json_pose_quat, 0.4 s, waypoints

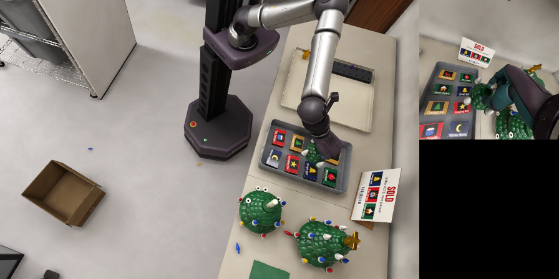R 647 -113 1136, -4 17 -98, 97 23 0, 14, tips 15 26 124, 15 64 125, 7 45 62, -10 43 56, -22 42 51. Base. Camera 666 -672 1953, -31 28 -91, 58 81 5
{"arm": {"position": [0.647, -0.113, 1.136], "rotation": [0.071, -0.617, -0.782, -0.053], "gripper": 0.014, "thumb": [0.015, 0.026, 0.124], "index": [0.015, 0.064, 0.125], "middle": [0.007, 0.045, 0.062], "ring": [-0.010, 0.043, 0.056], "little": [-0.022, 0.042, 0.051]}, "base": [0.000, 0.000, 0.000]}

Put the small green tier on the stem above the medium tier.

{"arm": {"position": [0.683, -0.276, 1.183], "rotation": [0.058, -0.735, -0.673, -0.064], "gripper": 0.000, "thumb": [0.017, 0.044, 0.118], "index": [0.018, 0.045, 0.118], "middle": [0.007, 0.045, 0.063], "ring": [-0.011, 0.043, 0.055], "little": [-0.021, 0.042, 0.051]}}
